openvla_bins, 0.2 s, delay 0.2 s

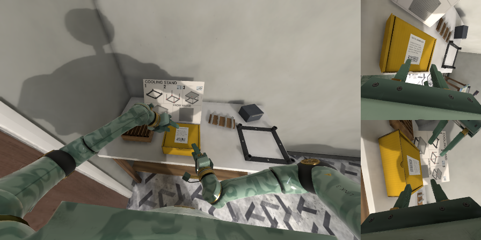R 68 149 594, -26 -52 81, -7 -83 -55, 50. L -42 42 630, 57 32 76, 82 -33 -47, 50. Base. Head 6 49. Camera 702, 0 -66 -75

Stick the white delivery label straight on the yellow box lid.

135 123 121 128 128 128 115 122 123 126 128 128 128 116 128 128 128 128 128
